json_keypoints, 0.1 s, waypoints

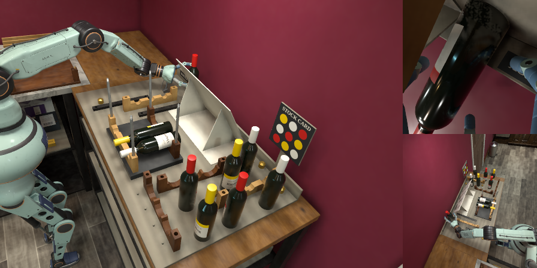R 817 46 103, 84 -51 -18, 51 86 0, 120, tips 0 -68 147, 59 34 147, -59 34 146. Base. Camera 112 -1079 868, 45 61 -65, 85 -51 11
{"arm": {"points": [716.1, 106.2, 124.8, 781.4, -14.4, 103.0, 853.3, 105.5, 103.4], "thumb": [0.0, -68.1, 146.9], "index": [58.7, 33.9, 146.7], "middle": [-58.9, 33.9, 146.4]}, "base": [0.0, 0.0, 0.000]}

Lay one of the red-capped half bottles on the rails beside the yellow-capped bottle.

{"arm": {"points": [721.3, 103.5, 123.8, 786.1, -17.7, 102.8, 858.9, 102.6, 103.6], "thumb": [0.0, -68.5, 147.1], "index": [59.3, 34.7, 146.7], "middle": [-59.5, 34.5, 147.1]}, "base": [0.3, 0.3, -0.001]}
